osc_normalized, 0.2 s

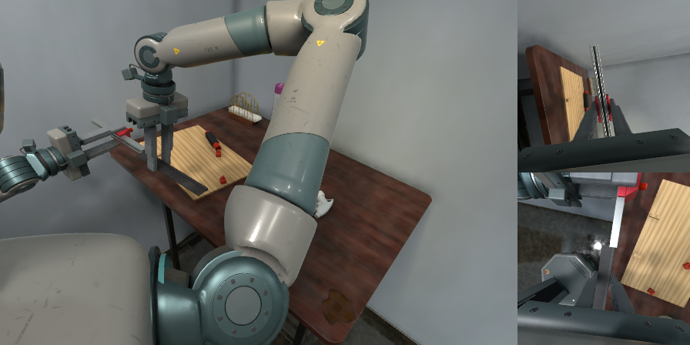R 505 -131 139, -3 12 -99, 62 -78 -12, 28. L 672 -25 134, 63 -78 0, 0 -1 100, 27. Base. Camera -111 -198 565, 76 -24 -60, -25 -97 7

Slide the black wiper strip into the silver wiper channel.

[0.010, 0.019, 0.009, 0.000, 0.000, 0.000, 0.71, 0.000, 0.000, 0.000, 0.000, 0.000, 0.000, 0.73, 0.000, 0.000, 0.000]
